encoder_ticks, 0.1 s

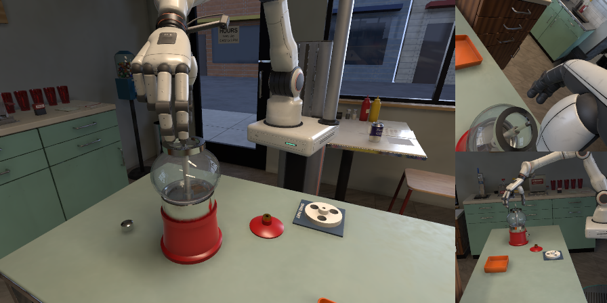R joints 0 19 90 19 54 -73, 702 107 310, 1 1 -100, 76 65 1, 108, tips 21 1 177, 34 131 178, 9 131 178, -14 57 94, -30 55 85. Torso joints 589. Base. Camera 1019 505 450, -70 -61 -38, -65 76 -1
2048,2259,3070,2269,2665,1219,108,21,1,177,34,131,178,9,131,178,-14,57,94,-30,55,85,589,0,0,2048

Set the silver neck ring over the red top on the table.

2047,2258,3078,2274,2651,1220,108,21,2,177,34,131,178,9,131,178,-14,57,94,-29,55,85,589,0,0,2048
